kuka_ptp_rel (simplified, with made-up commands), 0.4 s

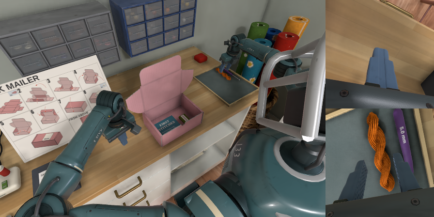R joints 92 44 -97 39 -84 77 1, 619 -481 51, 18 -1 -98, -11 -99 -1, 40. L joints 112 59 -101 109 -77 94 -119, 422 273 141, -1 1 -100, -20 98 1, 0. Torso joints 426. Base. Camera 29 325 706, 59 -34 -73, -54 -84 -4

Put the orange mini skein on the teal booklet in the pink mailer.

R: PTP_REL {A1 -2.63, A2 -0.27, A3 0.16, A4 -0.49, A5 0.22, A6 -2.49, A7 -0.28}
L: PTP_REL {A1 0.01, A2 0.07, A3 0.00, A4 0.07, A5 -0.01, A6 -0.01, A7 0.00}
